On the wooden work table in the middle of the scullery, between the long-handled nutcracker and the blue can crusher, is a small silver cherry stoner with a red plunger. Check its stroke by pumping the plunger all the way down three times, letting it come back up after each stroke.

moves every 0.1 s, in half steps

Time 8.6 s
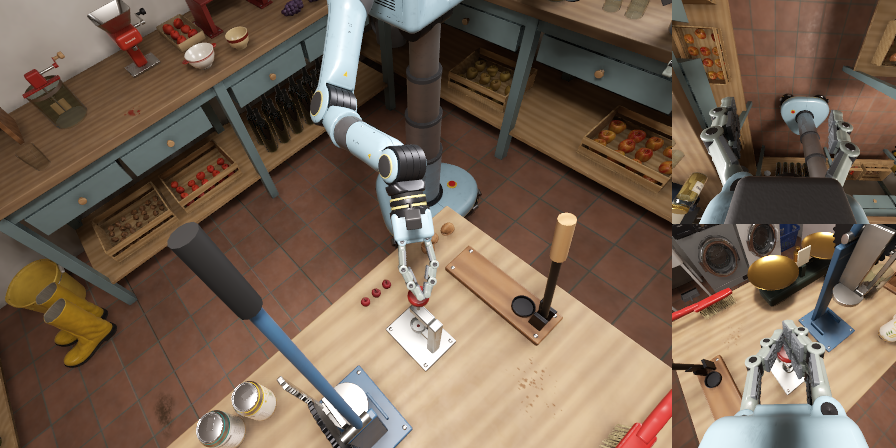C556 R507662314505554416400500494000e470650431 L682675459501600500423500436104e634645517

R500580500
R500580500
R500568500
R500558500
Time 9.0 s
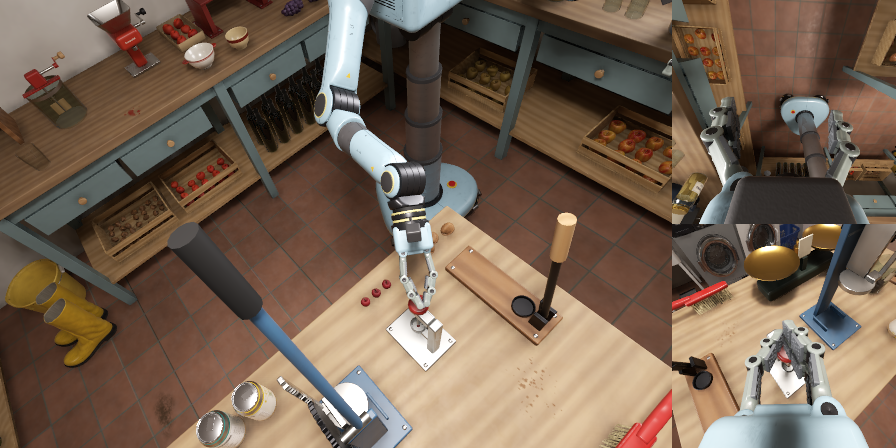C556 R507671314505552415400500494000e472654434 L682675460501600499423500436104e634645517

R500550500 L500502494
L499502492
hold
hold
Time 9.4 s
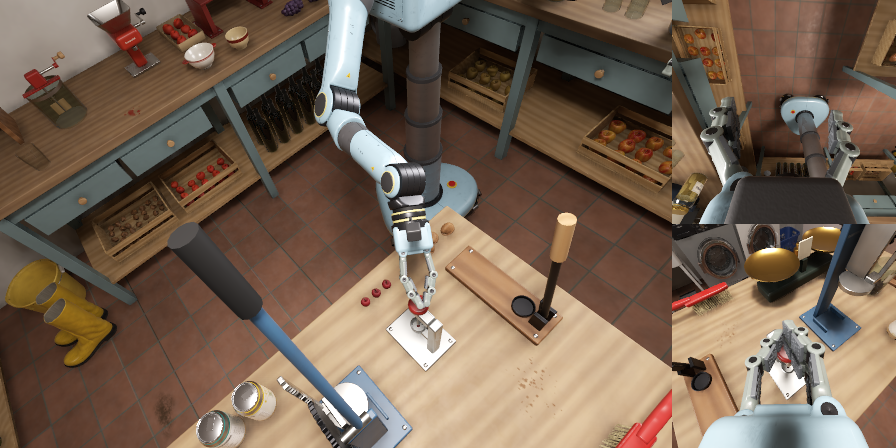C556 R507671314505551414400499494000e471654434 L682675460501600499423500436104e633645517

R500528500
R500506500
R500472500
R500446500
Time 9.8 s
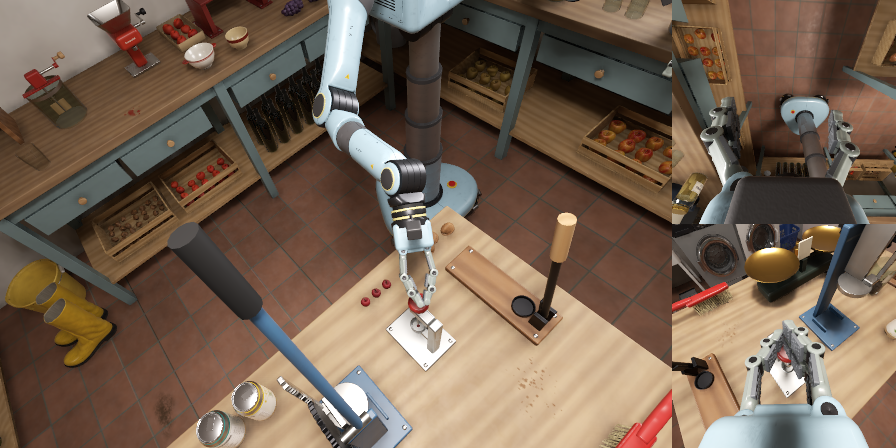C556 R507667314505553415400499494000e471652433 L682675459501600500423500436104e634645517

R500436500
R501432502504500499535
R500426513 L500500500
R497418528499500498540
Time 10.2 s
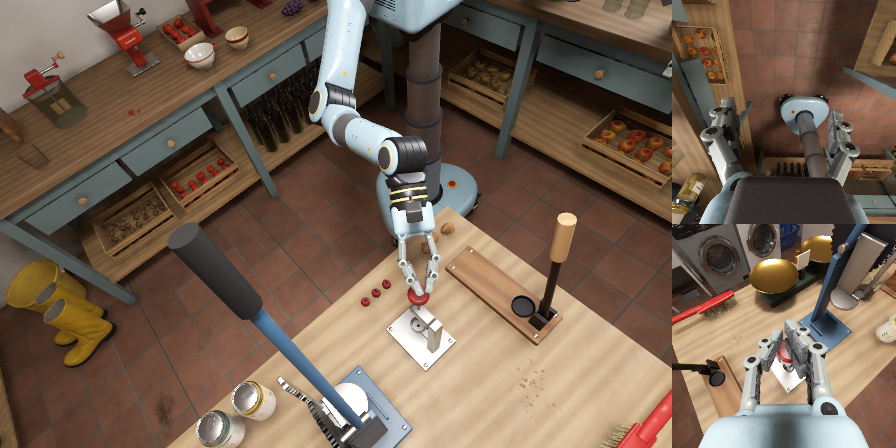C556 R507653315505555417400500494009e469647430 L682675458501600500423500436104e634645517

R492422558500500500540
R492434581500500500540
R491450598500500500540
R491464603500500500540
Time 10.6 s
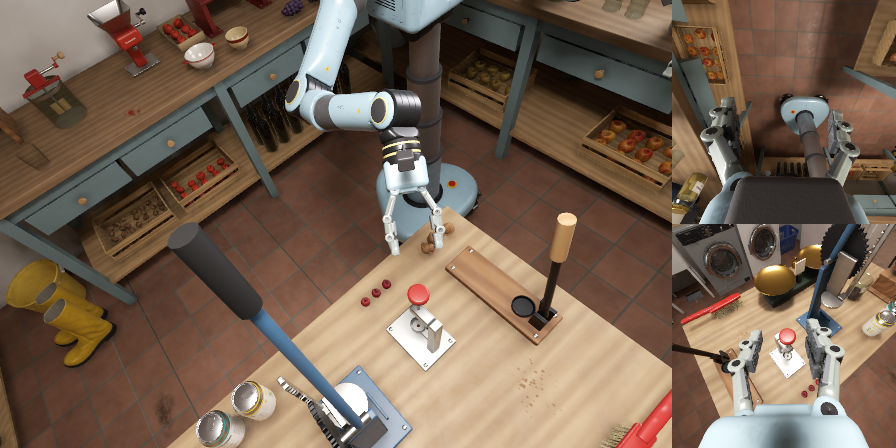C556 R506640329505554416400500494064e454640432 L682675459500600500423500436104e634644517

R493476591502498499540
R497486571
R499494540
L500500500
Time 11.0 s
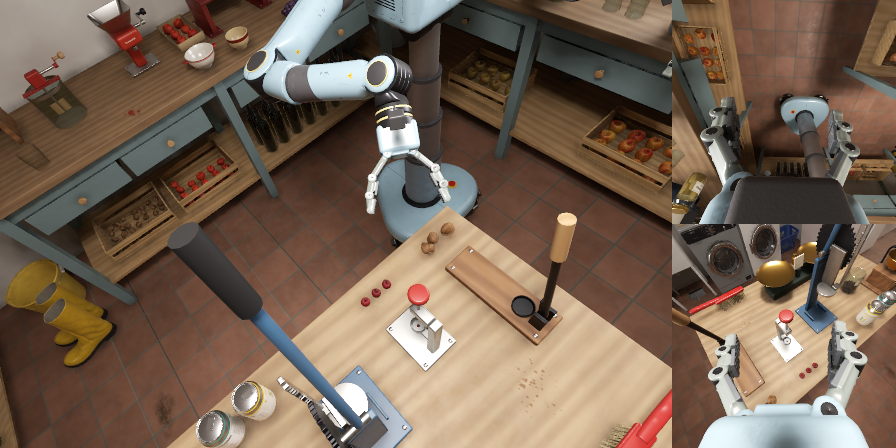C556 R505636344505554416400500494104e438623436 L682675459501600500423500436104e634644517

hold
hold
hold
R501498502
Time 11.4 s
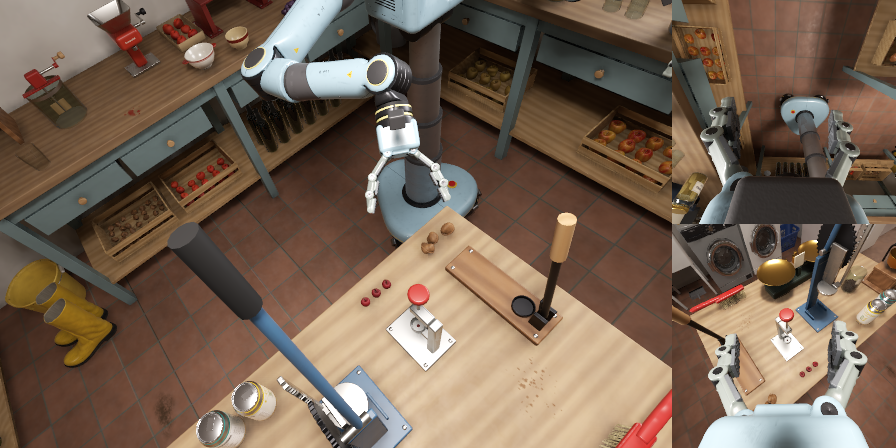C556 R505636344506555417400500494104e438623436 L682675459501600500423500436104e634645517

hold
hold
R498500501
hold
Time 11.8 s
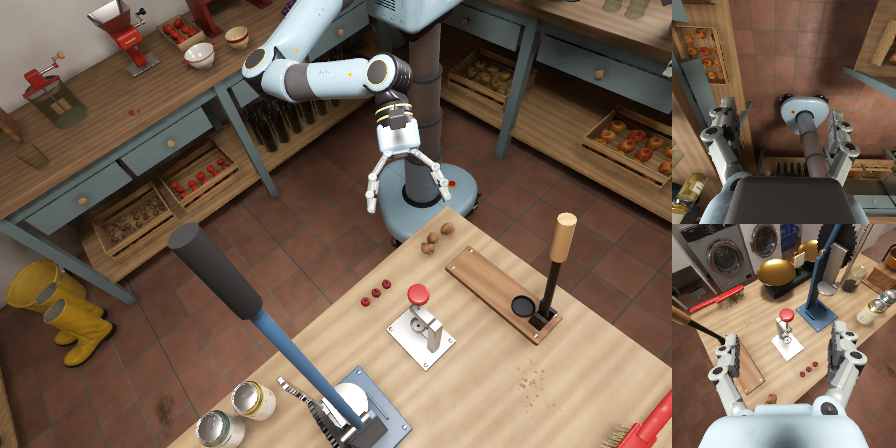C556 R505636344506555417400500494104e438623436 L682675459501600500423500436104e634645517

hold
hold
hold
hold
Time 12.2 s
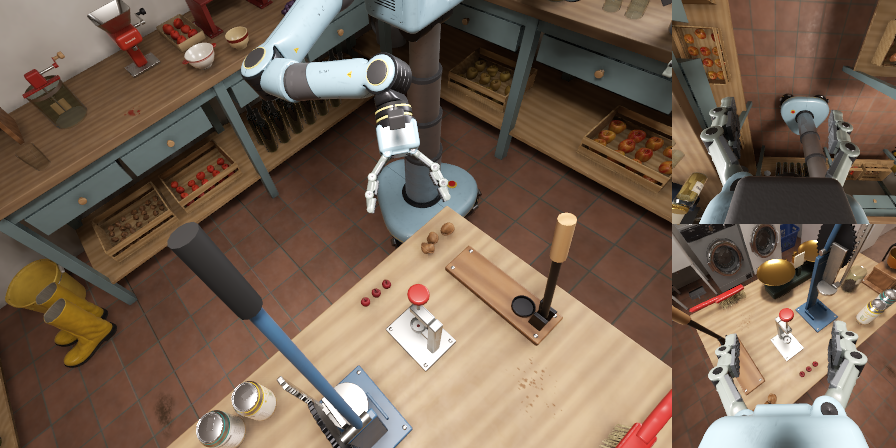C556 R505636344506555417400500494104e438623436 L682675459501600500423500436104e634645517

hold
hold
hold
hold
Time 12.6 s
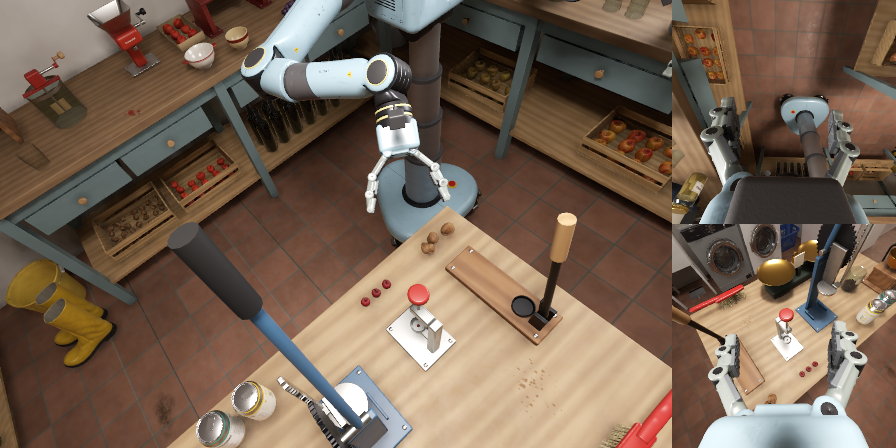C556 R505636344506555417400500494104e438623436 L682675459501600500423500436104e634645517

done
